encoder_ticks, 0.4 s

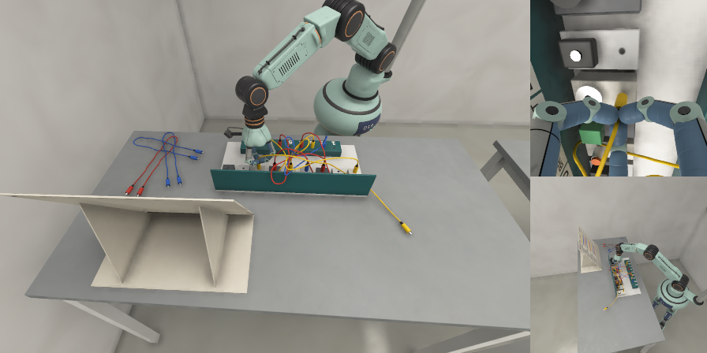R joints 82 50 66 18 61 156, 98 -639 75, 12 -3 -99, -39 92 -7, 2, tips 0 -9 132, 8 5 133, -8 4 133. Torso joints 255. Base. Camera 644 -931 688, -58 34 -74, 52 85 -2
2983,2621,2800,2249,2742,3825,2,0,-9,132,8,5,133,-8,4,133,255,0,0,2048

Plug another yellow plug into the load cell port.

2982,2633,2800,2251,2734,3823,0,0,-4,129,-1,-1,127,2,-1,126,255,0,0,2048
